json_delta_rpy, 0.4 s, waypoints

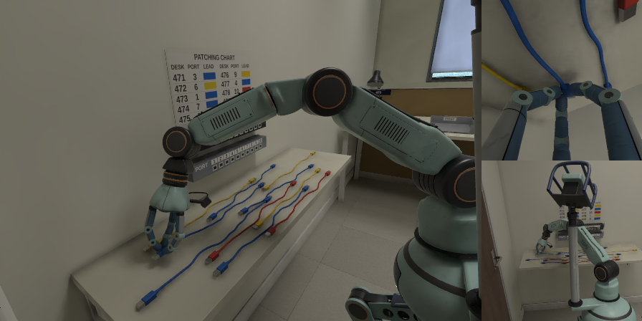R 501 461 36, 0 41 -91, -51 78 35, 9, tips 0 -9 145, 17 11 145, -7 4 146. Base. Camera 42 728 413, 57 -75 -33, -80 -59 -6

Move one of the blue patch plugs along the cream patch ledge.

{"arm": {"position": {"x": -0.2, "y": 61.9, "z": -12.0}, "rotation": {"roll": 0.6, "pitch": 0.3, "yaw": -0.9}, "grip": 0.00, "thumb": {"thumb_x": 0.0, "thumb_y": 4.5, "thumb_z": -2.5}, "index": {"index_x": -10.8, "index_y": -7.3, "index_z": -5.2}, "middle": {"middle_x": 5.8, "middle_y": 2.1, "middle_z": -2.0}}, "base": {"forward": -0.1, "left": 0.2, "turn_left": 0.0}}
